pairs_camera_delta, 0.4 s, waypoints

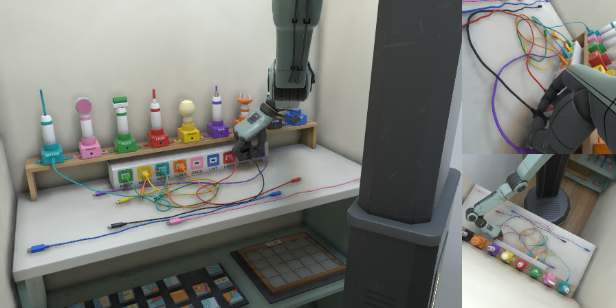R 56 13 1378, -9 83 56, -89 18 -41, 3, tips 23 41 129, 24 71 130, 8 55 74, -13 53 67. Base. Camera 533, -2 -94 -35

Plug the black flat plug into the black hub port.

position x=+0 y=-1 z=+3 rotation rx=+0.3 ry=+0.1 rz=-0.3 grip=-3 thumb thumb_x=+1 thumb_y=+12 thumb_z=-5 index index_x=+2 index_y=-12 index_z=-7 middle middle_x=+0 middle_y=+0 middle_z=+0 ring ring_x=+0 ring_y=+0 ring_z=+0 | base forward=+0 left=+0 turn_left=+0.0
